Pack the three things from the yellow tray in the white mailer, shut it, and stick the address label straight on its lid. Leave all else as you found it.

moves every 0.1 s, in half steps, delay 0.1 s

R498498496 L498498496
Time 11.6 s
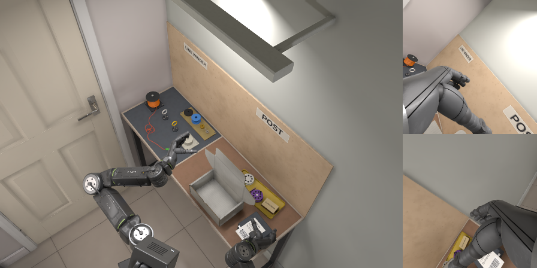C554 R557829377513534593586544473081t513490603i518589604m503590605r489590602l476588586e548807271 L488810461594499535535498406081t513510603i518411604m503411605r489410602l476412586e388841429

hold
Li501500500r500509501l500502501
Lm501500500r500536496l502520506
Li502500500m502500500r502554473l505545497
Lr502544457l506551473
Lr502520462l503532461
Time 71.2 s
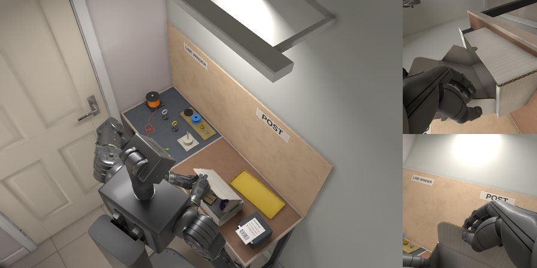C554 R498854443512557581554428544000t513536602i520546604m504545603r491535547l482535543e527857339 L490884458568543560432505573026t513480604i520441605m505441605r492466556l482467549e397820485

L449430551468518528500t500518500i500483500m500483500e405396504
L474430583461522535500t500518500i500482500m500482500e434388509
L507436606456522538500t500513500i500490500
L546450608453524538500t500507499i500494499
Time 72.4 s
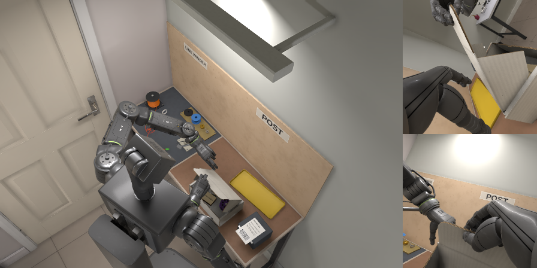C554 R498854443512557581554428543000t513536601i517546604m504546603r491536547l482535543e527858339 L514876474541591493454528584080t513508604i519417606m505414606r492467556l482467550e428807491

L582570440465514519500
L547570451472504512500
Rm498492496 L516566466482496505500
L497552480489492500500
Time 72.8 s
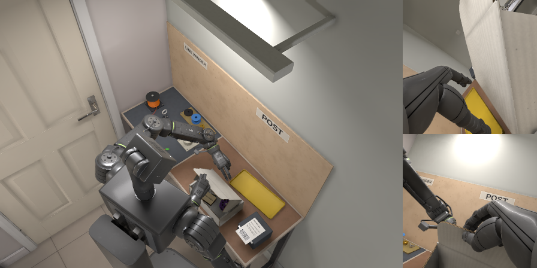C554 R498854443512557581554428543000t514536602i519546604m507545603r491536547l482535542e527858339 L527887465530591472457539581080t513508604i519417606m505414606r492467556l482467550e445819480

L493534490496492499500
hold
L497506497
hold
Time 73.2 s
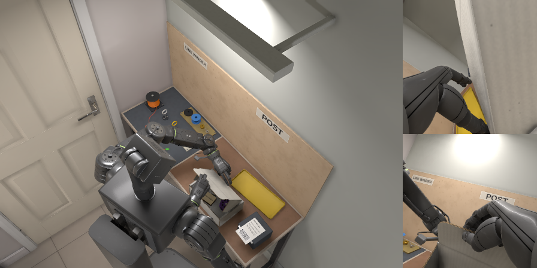C554 R498854443512557581554428544000t513536602i519546604m506546603r491536547l482535543e527858339 L526892463532590471454542578080t513508604i519417606m505414606r492467556l482467550e445822479

hold
hold
R497506500506500494500t502525486i498486493m499489494 L497500500499498499500
R493510496511500488500t502526485 L497500500497498497500
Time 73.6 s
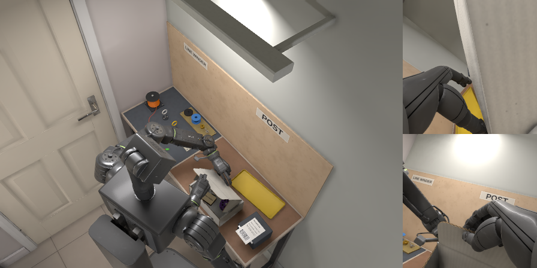C554 R498854443512557581554428543000t513536602i519546604m506546603r491536547l482535543e527858339 L526892463532590471454542578080t513508604i519417606m505414606r492467556l482467550e445822479

R487516493519500480500t502527484i496484493m498488494 L496500502496496496500
R483522492523500473500i494485493 L496500502496496496500
R480530489528500468500
R481538488527498465500t503527484m502487492
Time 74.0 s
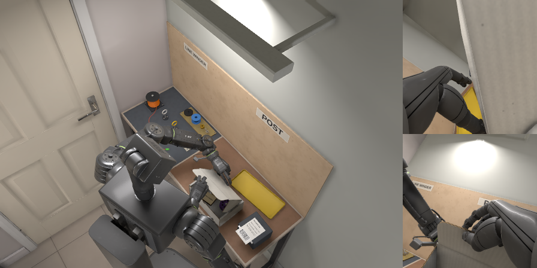C554 R497856442518548586545418536000t513536602i519546604m501545603r491536547l482535543e527858338 L526892463534589470453544576079t512507604i519417606m505414606r492467556l482467550e444823479

R484546488529498464500 L499502499
R487554490529498464500 Lt502501500
R490560493532500464500e482510516 L501502499499502501500
R493564496532500464500t503526485i500483492e472512515 L499502499500502503500t505501500
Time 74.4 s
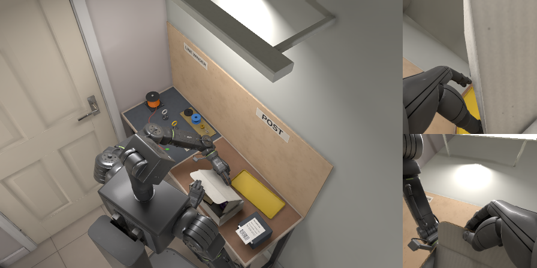C554 R493862440527527592526406520000t513537602i516547604m505546604r491536547l482535542e526858339 L525892463534589469453545576080t509508604i519417606m505414606r492467556l482467550e444824479

R497566500529498464500e466514518 L499502499501504501500t506501500
R500566503527498465500e464516524 L497502497t507501500
R503560506523498470500e468514528 L497502497503502500500t508500500i501496499
R503552506518498476500t502522489i499489495m500488494e471512528 L496502496503502500500t509500500i501495499
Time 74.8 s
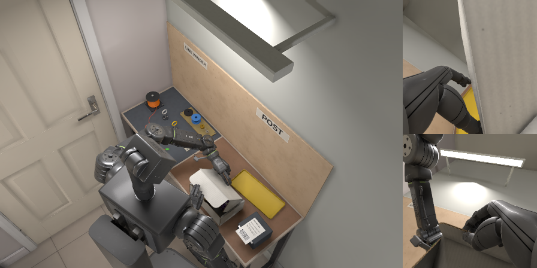C554 R493870440530509595509401507000t512535602i518545604m505547604r491536547l482535542e522860341 L526893463533589469454544578080t509508603i519417606m505414606r492467556l482467550e444823478

R503536506511500486500t501508497i500497499m500495498e478508518 Lt509499500i502495498
Rt501501499i500502500m499500500e480506506 Lt508499500
R502512504500502500500t500500499i500503500m497501500 Lt507498501i501498500
R500510503496502504500t501500499i500503500m498501500e479504491
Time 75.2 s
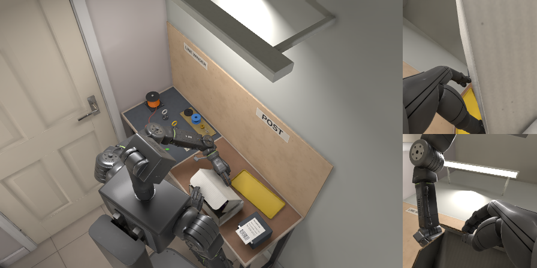C554 R494875440530500595501400500002t512533603i519545604m506549604r491536547l482535542e518862345 L526893463533589470455543579079t514506603i520414605m505414606r492467556l482467550e444823478

R500510503494504506500t501499500i500503501m499501500e474504486 Li500499500
R499512501493504507500t501494500i500507501m499504500r500499501l500499501e470504485 Lt505499500
R499512501492506509500t501486501i500512501m500510500r500500503e471504487 Li499501500
R499512501492506509500m500511500r500498505l500499503e473502488 Lt504499500
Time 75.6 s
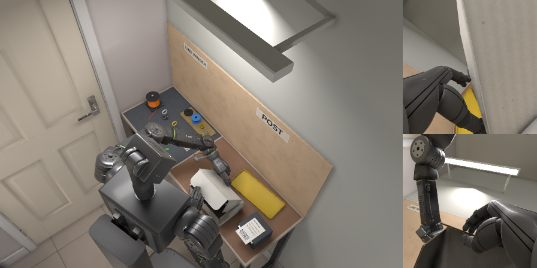C554 R494877441531503595504400502011t512529603i519551605m505554604r491536548l482535543e514862343 L526893463533590470455543579079t514506604i520413605m505414606r492467556l482467550e444823479

R499512501492506509500t500492501i501507500m500509500r500499503l500499503e476502491 Lt504499500
R499512501492506509500t500497501m500506501r500498503l501499505
R499510501493504507500i501501500m500499501r500499503l501499505
R499510501495504509500m500496501l501499505 L497500497501500499500t503499500
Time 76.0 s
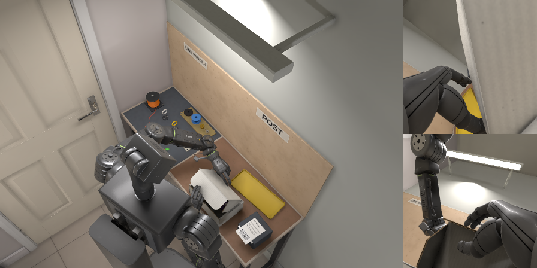C554 R494879441534509593508401507031t513519604i520560605m505565605r492534552l482533548e510863341 L526893463533590470455543579077t514505604i519417606m505414606r492467556l482467550e444823479

R501512501492502512500m500494500r500500502l500500504
R501516501489502514500m500493500l500500501 L496500496503500497500
R503520503485500519500m500492499l500500499 Li501496499
R504522504482500522500m500490499 L496500496503500497500
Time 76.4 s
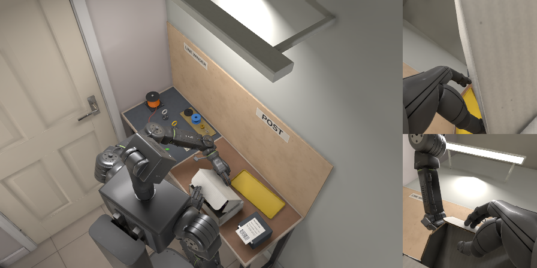C554 R494881441535516592516402512031t513519604i520560605m505565606r492533555l482533551e508863340 L525893463534590471456542579077t514504604i519416606m505414606r492467556l482467550e444823479

R504522504479498525500m500490498 L496500496503500497500t503500500i501495498
R503520503479500525500 L496500496504500496500
R501518501479500525500m500493498 L497500494504500496500t503500500
R501514501479500525500 L497500494506500494500
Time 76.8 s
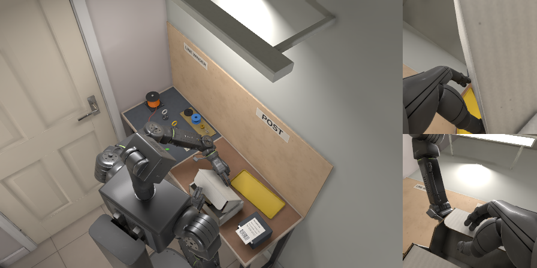C554 R495885442532529590526406521028t513519605i520560605m506558605r492533555l482533550e507862338 L525893463535589472457542580077t514504604i519415606m505414606r492467556l482467550e443823479

R501512501479500525500m499497499 L496500496506502494500
R503512500481500526500 L494502494506502494500i502495498
R503512500482500524500m499500500 L494502494506502494500
R500514497482500524500m500502501 L494502492508502494500t502500500i503495498
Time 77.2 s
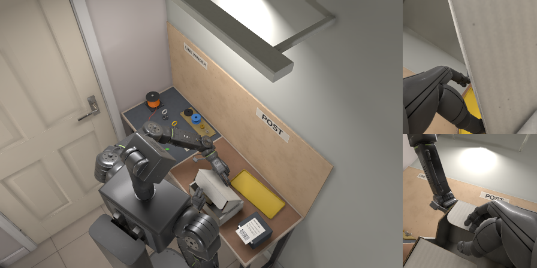C554 R495888442527544586540414532026t513519605i520560605m505555604r492533555l482533550e506862334 L525893463538589475459540582077t514504604i519414605m505414606r492467556l482467550e441823480

R496520496481500523500m500503501 L494504492511504491500i503496498
R493524493481500523500m500503501 L493504490515504490500i504495497
R487530490482500522500m500504501 L491506489521506487500i505495497
R484532488486500517500m500504501e478498488 L490508488524506487500i505494497
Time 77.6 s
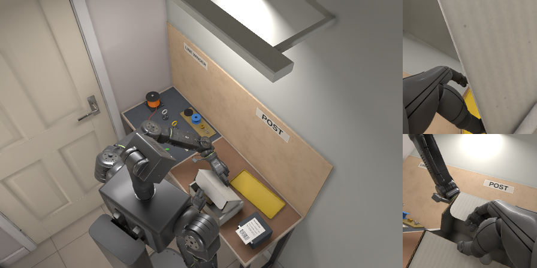C554 R494891441520555581550423540028t513519605i520560605m505559605r492533555l482533550e503861332 L525893463542588480462537585078t514503604i516413605m505414606r492467556l482467550e439822481

R486528489490500513500m500502501 L493508487524508490500i505494497
R490522490m500503501 L494510486521508492500t501501500i507494497
L495508487520510497500i509495497
R497506494 L497508486516510498500t499502500i511495497
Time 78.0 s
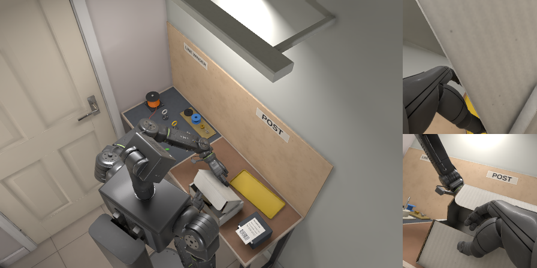C554 R492895440518559578554428543029t513519605i520560605m505561606r492533555l482533550e501861331 L524893463547587487465532588079t515504604i513410604m504413605r492467556l482467550e437821483

R498502496499500501500 L498508487514510502500t498503501i512496498
L497510486513510501500t498503500i513496497
L497510486513510504500i515496498
L497510486513510504500t499501500
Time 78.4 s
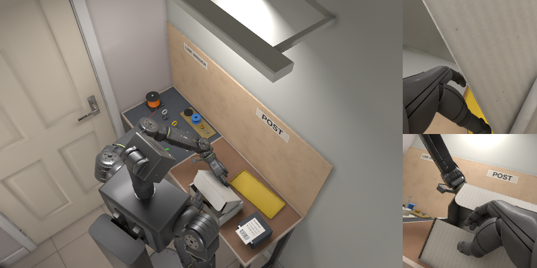C554 R492896440517560578554428543029t513519605i520560605m505561606r492533555l482533550e501861331 L525893464547588490468527591081t513507604i513408602m504412605r492467556l482467550e437820483

Rm499500500 L497510486513512504500i516499499
L497510486514512502500i517501500
R498498496 L495510485514512502500i518502501
R496496493m500501500 L494512486516512504500i518504502
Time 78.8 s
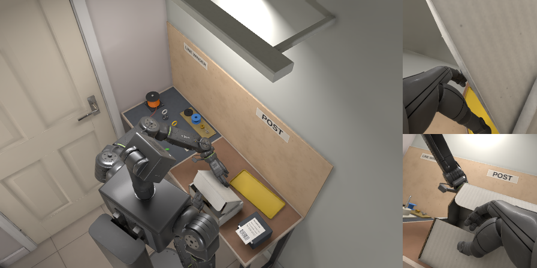C554 R492896440517560578554428543029t513519605i520560605m505560605r492533555l482533550e501861331 L525893464547588492470524592081t513508604i513408601m504412605r492467556l482467550e438819483

R490494488 L494512486516512504500i519505503
R483490481 L494514486517514505500i520506503
R474488475 L494514486518514504500i521507503
R470484471m500502500 L494514486518512504500i522508502
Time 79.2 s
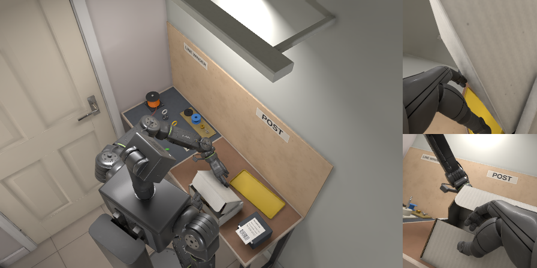C554 R490895438517560578554428543028t513519605i520560605m505559605r492533555l482533550e500861330 L525892464547588494473520594081t513508604i512409603m504413606r492467556l482467550e439817484

R475486477 L494516486516510504500i522509502
L494516489
Rm500503500 Li522509502
hold
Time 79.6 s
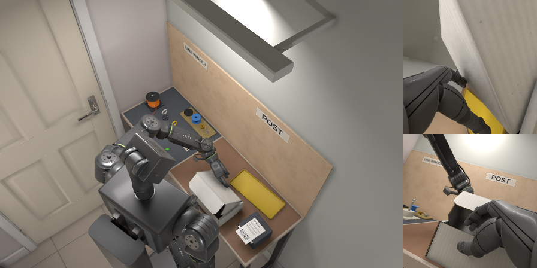C554 R486893435517560578554428543029t513519605i520560605m505560605r492533555l482533550e498860327 L525892463546589497475517595081t513508604i512411604m504415606r492467556l482467550e440816484

Li521509502
Li521510502
R500496497
R493476493 Li521511502
R488452489m499503501
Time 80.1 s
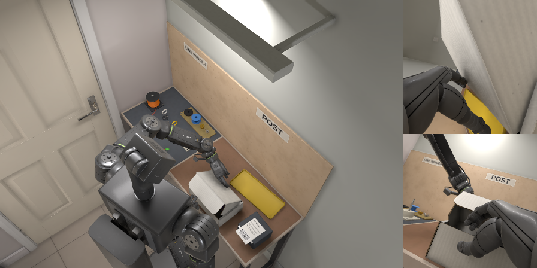C554 R486893435517560578554428543029t513519605i520560605m506560605r492533555l482533550e498860327 L525892463546589496475517595081t513508604i512411604m504415606r492467556l482467550e440816484

R497426497503500497500 Li520511502
R513414512504500496500 Li521512502
R532432528 Li521511502
R540462533504500496500 Li522510502m501498500
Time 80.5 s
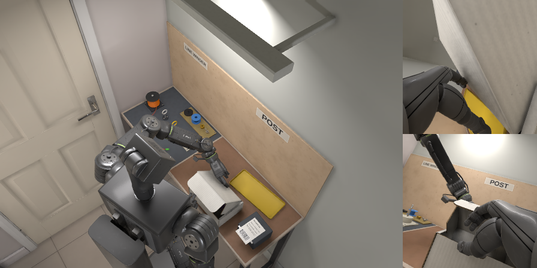C554 R485883435518559579553427542028t513519605i520560605m505559605r492533555l482533550e498858324 L525891463546588496475517595081t513508604i511412604m503416606r492467556l482467550e440816484

R535494527 Li524509501m501498499
R523512519m500504500 L493520493i525508501m501497499
R510516510500500500500 L501502499507506504500i526507501m503497499
R504510504 L509482503504502504500i526507501m503497500
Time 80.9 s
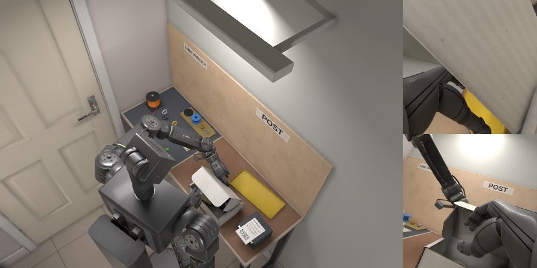C554 R490881439519557580552425541029t513519605i520560605m505559605r492533555l482533550e499859326 L526891463547588496475517595081t513508604i509413604m501416605r492467556l482467550e440816484

L507466498502492507500i526506501
L497456489499484513500i523505500m501498500
L482454475498476520500i518501498m501500500
L472456462498474523500i511495496m501500500
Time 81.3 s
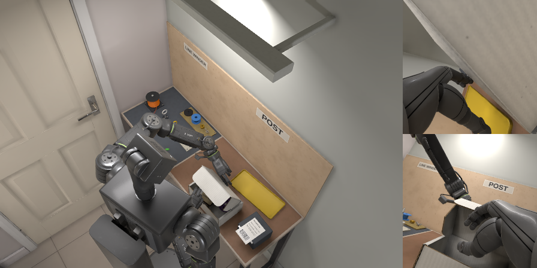C554 R491882439519557580552425541030t513519605i520560605m505562605r492533555l482533550e500860327 L528887464544590498470517594078t513508604i525421607m504414605r492467556l482467550e441812485

Rm500500501 L468458456496470524500i508489495
L468462453495470526500i505486494
Rm500499500 L465476453495474523500i503484494m501500500
L464490454496478518500i502484493
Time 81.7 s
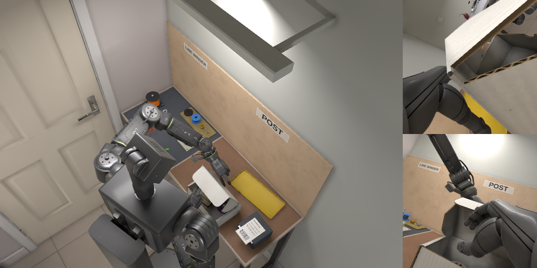C554 R490882439520557579552425541030t513519605i520560605m505562606r492533555l482533550e500859327 L524881459533594503453514587078t513508604i530421607m505413605r492467556l482467550e441800488

L462508461i502486493
L467518468500494506500i501488494
Rm500502500 L473520477i499491495
Rm500505500 Lt503500500i499492495
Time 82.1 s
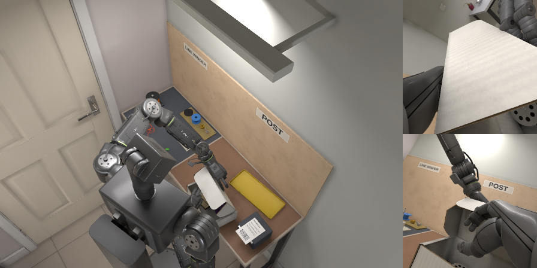C554 R490882439519557580552425541027t513519605i520560605m505556605r492533555l482533550e499859327 L519880454525597504444511582081t510508604i528410604m505413605r492467556l482467550e443792489

Rm500509501 Lt505501500i499493496
Rm500512502 Lt507501500i500494496
Rm500514502 Lt508501500i500494496
Rm500516502 Lt509501500i499495496
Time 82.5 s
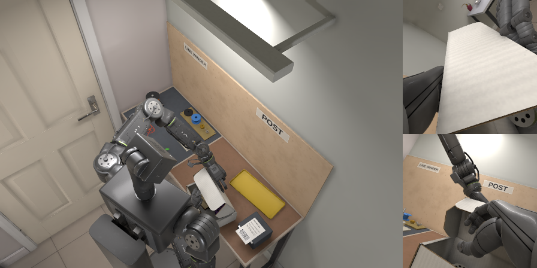C554 R490883438520557580552425541025t513519605i520560605m505552604r492533555l482533550e499859327 L518881453523597504444510582081t507507604i524408603m505413605r492467556l482467550e444792488

Rm500517502 L490510490t510502500
Rm500518502 L504500498501498496500t511501501i498497498
R504496504m500519502 L523486511t512501501i498500500
R497496494m499518501 L545470529500498497500t513500500i498507504
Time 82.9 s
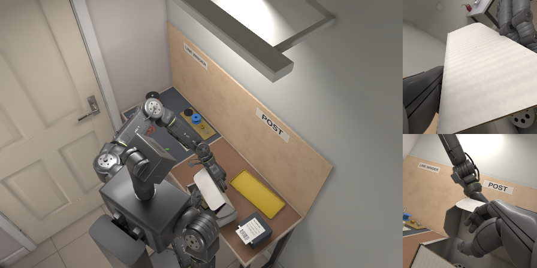C554 R490883438520557580552425541027t513519605i520560605m505556604r492533555l482533550e499859327 L518881453522598503445509583081t508508603i522404600m505413605r492467556l482467550e444792488

R484496479499498499500 L556456545501498496500t506495501i499516505m500503500
R473494455496494490500m500501500 L551448574504500490500t497489501i499520504m500508500
R470488438491492478500m501490500 L532448597507506479500t494487501i499517502m500512500
R483486437482488464500m501488500 L490456618510510466500t495489500i500513500m500512500
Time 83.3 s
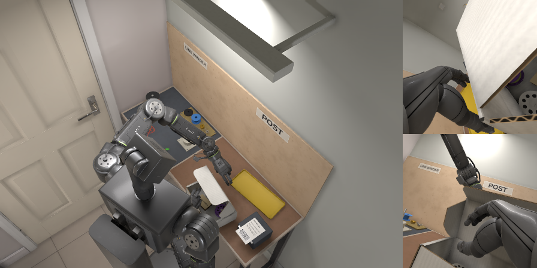C554 R489882436520557580551425541035t513519604i520560605m505573606r492533555l482533550e499859325 L526876459523597503445510583074t517504605i520418605m505417605r492467556l482467550e446791487

R496486444478486451500 L449466629513516454500t498492499i500512500m500512500
R512486450475482443500e528468447 L410476624517518447500t499491499i500512500m500512500
R520488453473482438500e533466448 L384486610520518444500t500488500i500505500m500511500
R527488451472482437500 L366494585523518444500t500495500i500505500m500505500
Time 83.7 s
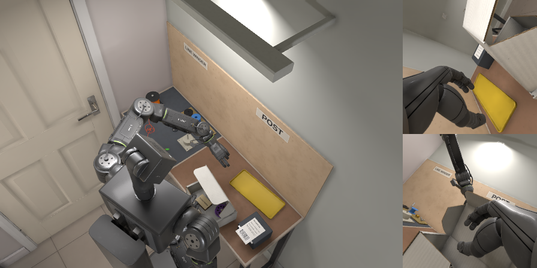C554 R488880426529560574526420554029t513519605i520560605m506561606r492533555l482533550e504853314 L520869480546589507456516588041t513489604i520437605m505434605r492467556l482467550e424800493

R530488448472482437500 L354502557524518446500t500497500m500504500
R534488447473482438500 L351506526528518447500t500501500i500501500m500501500
R534488447473482438500 L349512497531518447500t500491499i500504499m500505499r500500499l500500499
R537488447474482437500 L358516461533518445500t500498500i500501500m500501500l500501500
